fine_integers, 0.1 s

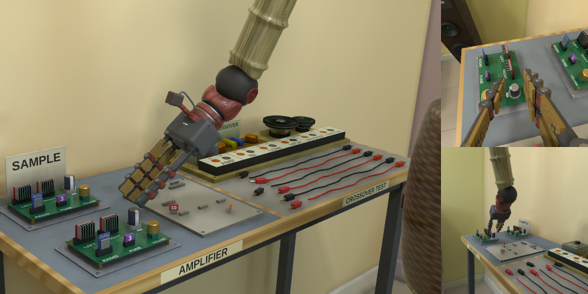R 652 208 84, 41 63 -66, 84 -54 0, 33. Camera 131 1127 509, 35 -89 -30, -92 -39 6
65208,20805,8411,-22411,-12273,-10124,3348

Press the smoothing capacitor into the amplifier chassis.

64468,19627,11457,-22397,-12283,-10104,7350
